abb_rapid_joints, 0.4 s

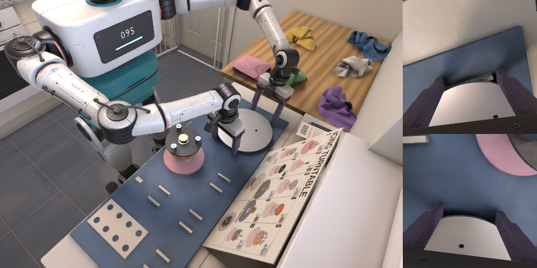R joints 80 -3 -90 66 -97 80 -13, 481 99 30, 1 12 -99, -99 13 0, 91. L joints 99 51 -117 82 -74 69 -72, 512 322 31, -2 -13 -99, 99 -14 0, 91. Torso joints 336. Base. Camera 735 -376 746, -38 49 -78, 76 65 4
T_ROB_R: MoveAbsJ [80.2,-2.9,-89.9,66.3,-97.5,79.8,-13.0], vmax, fine, tool0;
T_ROB_R: g_MoveTo 90.6;
T_ROB_L: MoveAbsJ [99.1,51.1,-117.5,82.3,-73.7,68.5,-72.1], vmax, fine, tool0;
T_ROB_L: g_MoveTo 90.5;
Set_torso [335.9];
Set_base [0.0,0.0,0.0];

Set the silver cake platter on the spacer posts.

T_ROB_R: MoveAbsJ [86.4,-2.3,-85.3,69.1,-93.4,84.5,-11.0], vmax, fine, tool0;
T_ROB_R: g_MoveTo 89.9;
T_ROB_L: MoveAbsJ [107.0,51.9,-115.7,84.7,-69.7,76.0,-70.5], vmax, fine, tool0;
T_ROB_L: g_MoveTo 90.1;
Set_torso [336.9];
